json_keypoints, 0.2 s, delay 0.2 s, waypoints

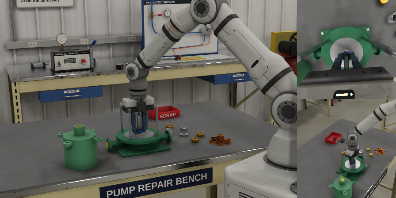R 630 121 73, 0 0 -100, -33 -95 0, 29. Camera -557 1069 544, 74 -63 -23, -65 -76 -2
{"arm": {"points": [629.8, 121.6, 192.7, 637.9, 144.4, 72.7, 622.0, 98.3, 72.8]}}

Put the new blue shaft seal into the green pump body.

{"arm": {"points": [630.6, 121.7, 190.7, 641.1, 152.7, 70.5, 618.6, 90.0, 70.8]}}
